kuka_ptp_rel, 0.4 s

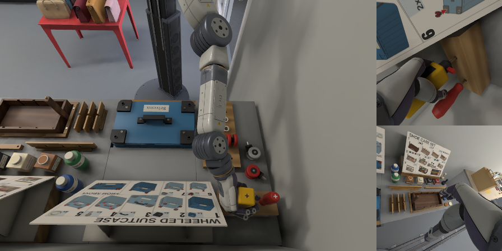R joints 114 10 -87 110 -102 95 -81, 446 67 465, 0 0 -100, 100 0 0, 96, tips 15 -12 123, 21 106 124, 4 106 125, -13 107 122, -28 104 102. L joints 30 56 -20 37 7 -42 -28, 443 866 139, -38 84 -38, -87 -20 44, 20, tips 15 -27 126, 25 -81 125, 5 -44 110, -11 -41 106, -22 -45 108. Torso joints 820. Base. Camera 618 762 723, -38 -30 -87, -63 78 1

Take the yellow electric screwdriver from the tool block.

L: PTP_REL {A1 -0.06, A2 0.03, A3 0.01, A4 0.08, A5 0.01, A6 -0.04, A7 0.03}
L: GRIP(3.5)
L: SET_thumb({thumb_x 0.7, thumb_y -2.3, thumb_z -2.5})
L: SET_middle({middle_x -0.1, middle_y 6.1, middle_z -8.6})
L: SET_ring({ring_x 1.2, ring_y 11.0, ring_z -15.5})
L: SET_little({little_x 2.2, little_y 5.0, little_z -3.8})
